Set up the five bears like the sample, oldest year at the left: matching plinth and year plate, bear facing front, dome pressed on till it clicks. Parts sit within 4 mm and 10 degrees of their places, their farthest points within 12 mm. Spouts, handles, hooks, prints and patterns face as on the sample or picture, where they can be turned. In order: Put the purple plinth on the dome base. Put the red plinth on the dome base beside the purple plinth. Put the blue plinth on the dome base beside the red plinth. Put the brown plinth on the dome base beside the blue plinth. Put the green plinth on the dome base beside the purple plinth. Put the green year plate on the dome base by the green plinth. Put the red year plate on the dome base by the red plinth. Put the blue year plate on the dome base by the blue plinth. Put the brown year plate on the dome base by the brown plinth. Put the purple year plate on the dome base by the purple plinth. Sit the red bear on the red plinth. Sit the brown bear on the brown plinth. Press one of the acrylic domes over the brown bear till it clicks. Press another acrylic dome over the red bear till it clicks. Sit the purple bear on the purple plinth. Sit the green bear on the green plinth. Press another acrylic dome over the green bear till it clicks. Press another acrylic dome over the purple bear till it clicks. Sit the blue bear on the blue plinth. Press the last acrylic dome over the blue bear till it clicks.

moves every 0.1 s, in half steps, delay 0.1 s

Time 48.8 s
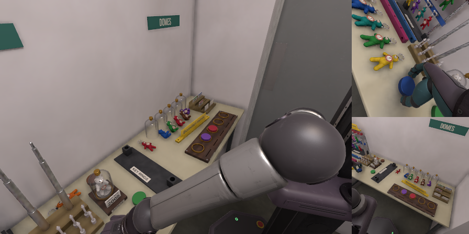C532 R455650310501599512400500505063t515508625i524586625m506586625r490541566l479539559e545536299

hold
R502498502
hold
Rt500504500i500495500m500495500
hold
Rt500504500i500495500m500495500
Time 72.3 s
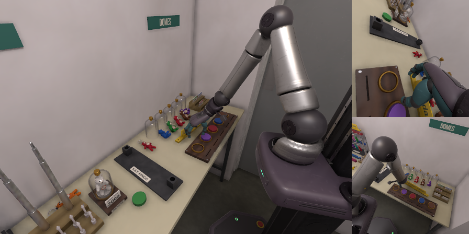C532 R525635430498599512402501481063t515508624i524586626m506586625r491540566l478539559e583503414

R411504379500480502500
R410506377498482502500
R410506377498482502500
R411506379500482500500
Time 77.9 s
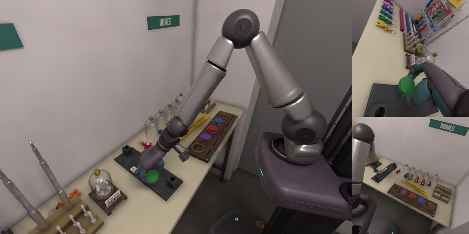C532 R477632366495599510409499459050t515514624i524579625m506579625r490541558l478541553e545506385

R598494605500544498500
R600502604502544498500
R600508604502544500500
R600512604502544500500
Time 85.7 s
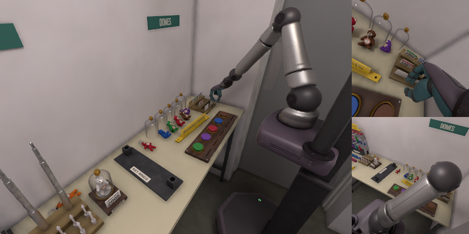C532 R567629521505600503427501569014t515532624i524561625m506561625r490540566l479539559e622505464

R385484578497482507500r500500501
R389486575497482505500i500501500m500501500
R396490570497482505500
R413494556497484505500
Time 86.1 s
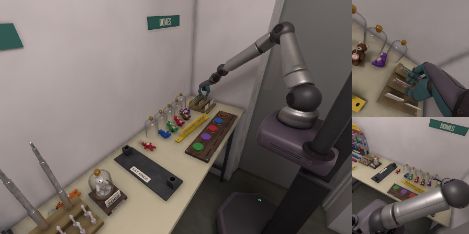C532 R548626533502600501421501561015t515532624i524562625m506561625r490540566l478539560e628520477

R436500539
R464502522498494502500
hold
hold
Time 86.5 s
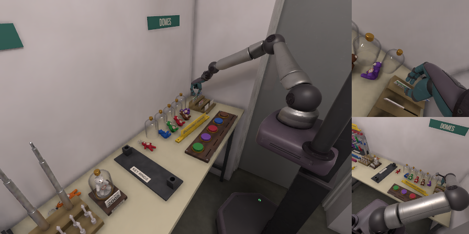C532 R536626541500600500417501555015t515532624i524562625m506561625r490540566l478539560e625532484

hold
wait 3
R500498498
R498498498
hold
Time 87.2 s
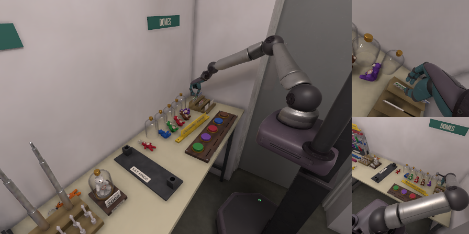C532 R536626542500600500416500555015t515532624i524562625m506561625r490540566l478539560e625533485

hold
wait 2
R504508497
R505520497
R505530497502498500500
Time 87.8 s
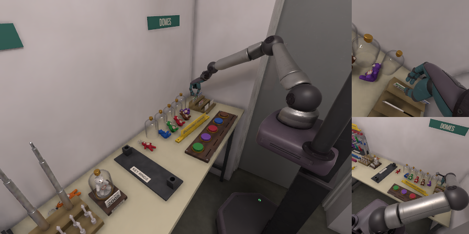C532 R535626542500600500416500555015t515532624i524562625m506561625r490540566l478539560e625533485

R505532497
R504530497
R502526498500500502500
hold
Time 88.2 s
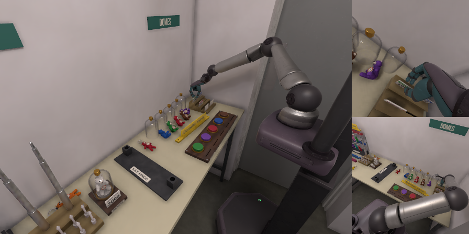C532 R536631542500600500416500554015t515532624i524562625m506561625r490540566l478539560e624535486

hold
R502502498500500500500
hold
R502500498
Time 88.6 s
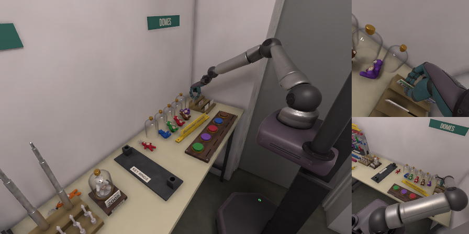C532 R536634541500600500416500554015t515532624i524562625m506561625r490540566l478539560e624537486

hold
Rt500505500i500495500m500495500
hold
Rt500505500i500495500m500495500
Rt500505500i500495500m500495500
Rt500504500i500495500m500495500
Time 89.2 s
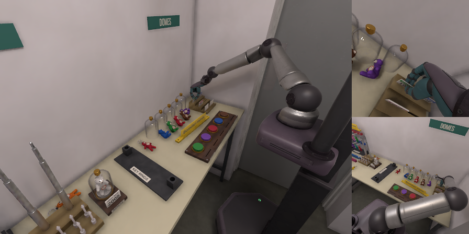C532 R536634541500600500416500554005t515536624i524557625m506557625r490540566l478539560e624537486

Rt500505500i500494500m500495500
R502492498t501509497i499495498m499496498l501500499
R502482498t504529486i496487493m499487492r500500497l501500498
R502468491t507545470i494478487m498479485l501500497
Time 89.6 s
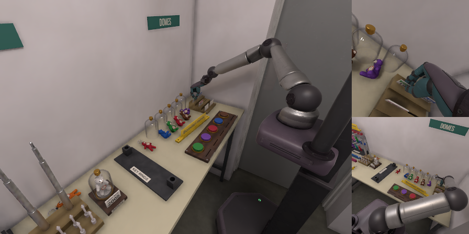C532 R536633542500600500416500554000t515538625i524553626m506553626r490540566l478539560e624537486

R502454477t508547465i494475485m497477483r500500497e509468486
R504448448t508547466i494474486m495476484r500500497l501500497e509444474
R505450413t508546467r500500497
R508458384500500498500r500500497l501500498
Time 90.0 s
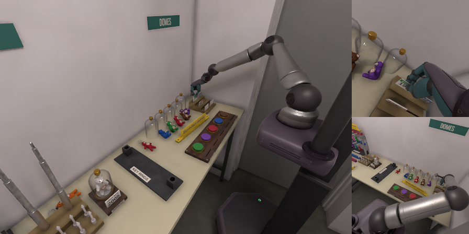C532 R536628539500600500416500554000t515542623i523553625m506553625r490540563l479539557e625532484

R508470366i493474485m497475483r500500497l500500498
R508480358
R508488356498500498500r500501497l500500498
R508494354498500498500
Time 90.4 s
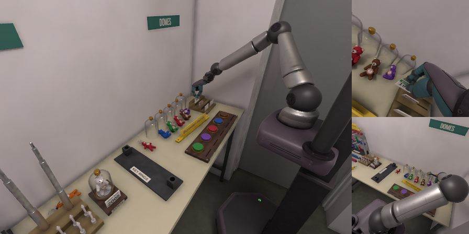C532 R537622520500600500416500554000t515542623i524552625m507553625r490540559l479539554e622515473

R509498353497500496500
R510500355m497475483r499501499l500501499
R510502355
R510504357
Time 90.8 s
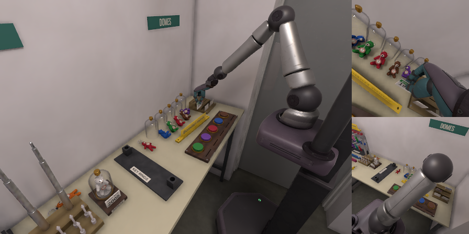C532 R538622497502600499416502554000t515542623i524552625m507553625r490541557l479539552e610501456

R508506358498500498500r500501499l500501499
R508508358
R510512357
R510514357500500498500
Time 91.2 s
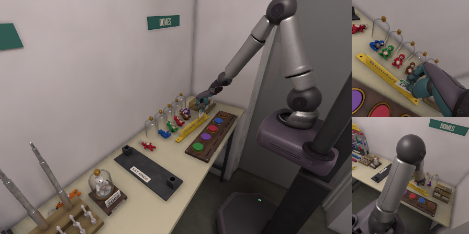C532 R539623474502600498416503554000t515542623i523553625m506553625r490542556l478541551e597494435

R510516357
R508518358500500498500
R508522358500500498500
R510526357
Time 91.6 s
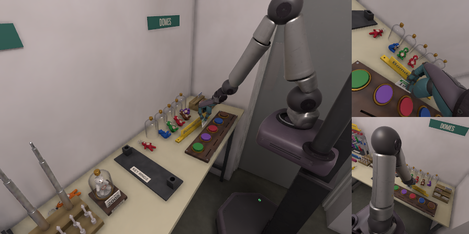C532 R540626448503600498416504554000t515542623i523553625m506553625r490542556l478541551e588493410

R511530359500500498500e478522362
R511536363e482530361
R510542367500500498500e483540365
R508546388e481544383
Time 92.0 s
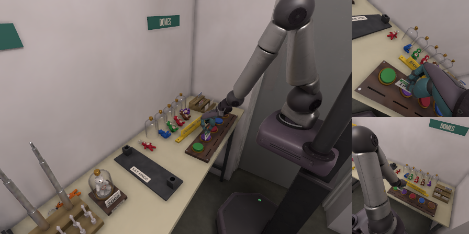C532 R541630429504600498416505555000t515542623i523553625m506553625r490542556l478541551e585496393

R506548417e477544413
R505540452e475536446
R504524477498498500500e483522475
Re492510489
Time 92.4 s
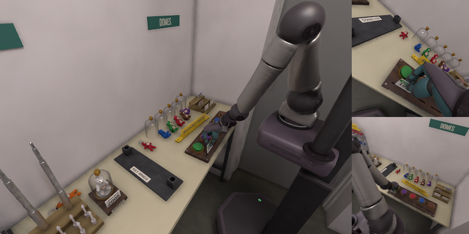C532 R542638414505600498416505555000t515542623i523553625m506553625r490542556l478541551e581502378

hold
R502500500
hold
hold
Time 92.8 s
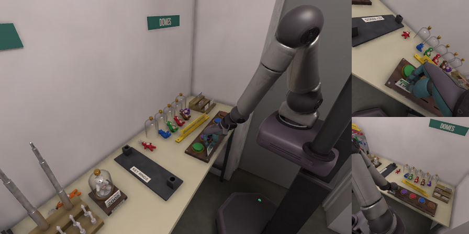C532 R542639413505600497416505554000t515542623i523553625m506553625r490542556l478541551e580503376

R502502500504502507500
R500504500507502515500
R502506500510502520500
R502506500510502518500
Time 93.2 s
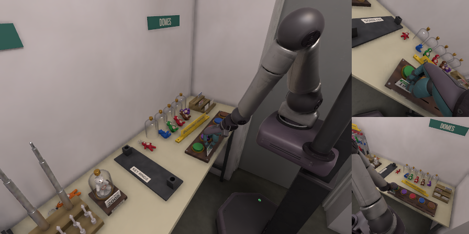C532 R542640413500600499416501555000t515542623i523553625m506553625r490542556l478541551e580505374

R502504500
hold
hold
hold
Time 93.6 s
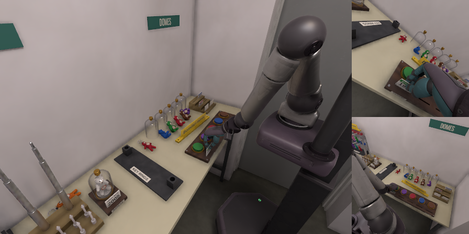C532 R542640413494600503417493555000t515542623i523553625m506553625r490542556l478541551e579509369

Rt508545468r500501500l500501500
hold
R502500502
R505500503
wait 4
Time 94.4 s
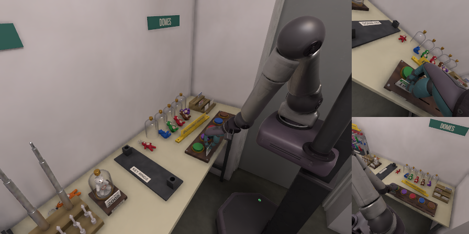C532 R542641413494600503417493555000t515542623i523552625m506553625r490543556l478542551e578509369

R498502502498500498500
R495504503497500496500
R495508503
R498510500498500498500
R500514500
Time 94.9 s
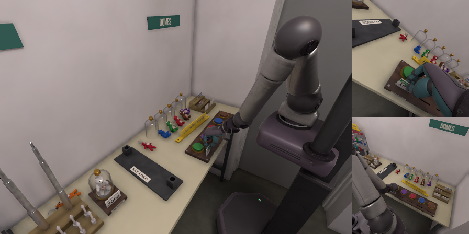C532 R541641413495600502417495555000t515542623i523552625m506553625r490543556l478542551e577509370

R502516500
R502512502
hold
hold
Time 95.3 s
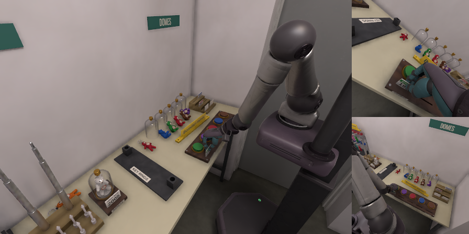C532 R541644413495600501417496555000t515542623i523552625m506553625r490543556l478542551e575511370

hold
Rt506536479i495479489m498480487
Rt501513495i498493497m499493496
R502498500t500499500i500501500m500501500
R502494502t500497500i500503500m500503500
R502478502t500496500i500505500m500505500
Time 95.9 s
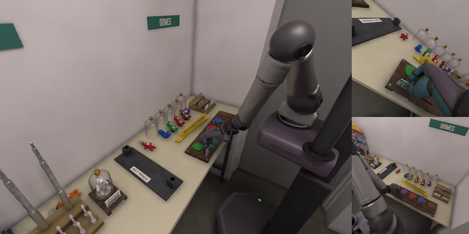C532 R541644413495600501417496555000t515539624i523554626m506554625r490543556l478542551e575511370

R502462510t500492500i500509500m500508500r500499502l501498502
R505454544i500507500m500506500r500498506l500499503
R505456587t500496501i501504500r500499505l501498505
R506464623500500498500r500499503l500499503
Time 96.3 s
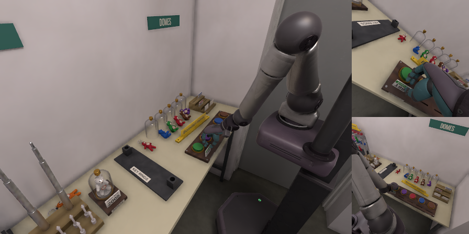C532 R541638416495600501417495555015t515532624i523562626m506562625r490541560l478540553e578507373

R508470641i500499500r500500502l501498503
R507474647r500500502l501499503
R509478649r500500502
R509480649500500498500r500500502
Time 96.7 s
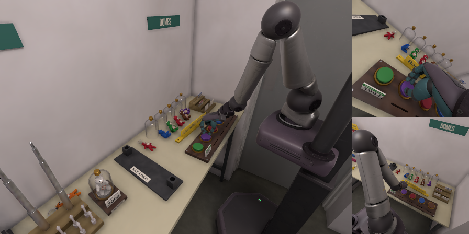C532 R542634438497600501417497555015t515532625i523562626m506562625r490541563l479538558e577501394

R510482651r500500502l500500501
R510482651r500500502
R510482653
R510484653e535504613
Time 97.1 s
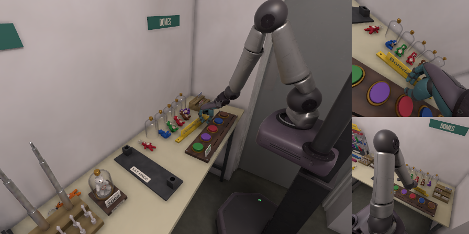C532 R543631461497600500417498555015t515532625i523561625m506562625r490541565l479538559e579499416

R510486653500500498500e538510609
R512488651
R512488651
R512490651
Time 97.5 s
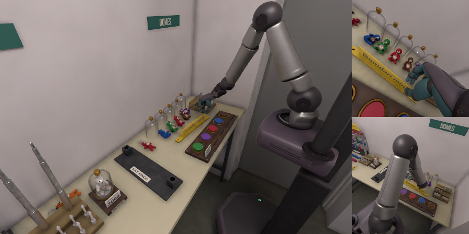C532 R544629488498600500416499555015t515532625i523561625m506562625r490541566l479538559e587501438

R510492651e531532592
R510494651e512540579
R510496651500500498500
R509500647
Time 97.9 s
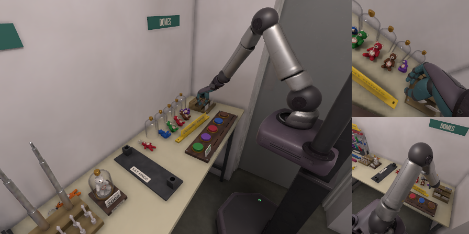C532 R545628509498600500416499555015t515532625i523561625m506562625r490541566l479538559e591504449

R509506639
R508514613502500498500
R506518582
R503514546
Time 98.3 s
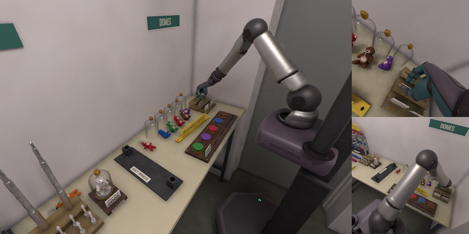C532 R546630532500600499416500555015t515532625i523561625m506562625r490541566l479538559e586516460

hold
R502502508
hold
R502500500
